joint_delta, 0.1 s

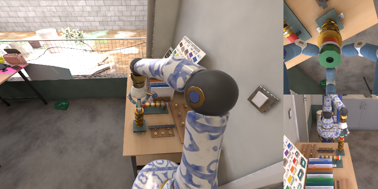R joints 11 18 36 98 -11 68 -92, 472 139 236, -1 1 -100, -49 87 1, 42, tips 0 -29 132, 25 14 133, -24 14 132. Torso joints 504. Base. Camera 23 147 735, 74 -4 -68, -5 -100 0

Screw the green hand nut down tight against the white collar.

R536507547503480499242500t500500499i500500500m500500500
